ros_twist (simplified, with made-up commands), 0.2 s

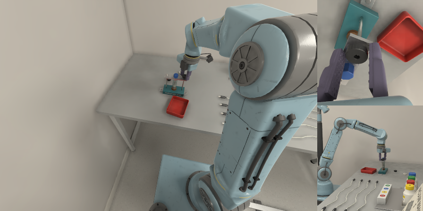R 488 157 126, 0 0 -100, -77 -63 0, 33. Camera 13 200 490, 60 12 -79, 20 -98 0

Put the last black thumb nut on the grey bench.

twist: {linear: {x: -0.012, y: 0.029, z: -0.004}, angular: {x: 0.01, y: 0.00, z: -1.88}}
gripper: {position: 0.033}
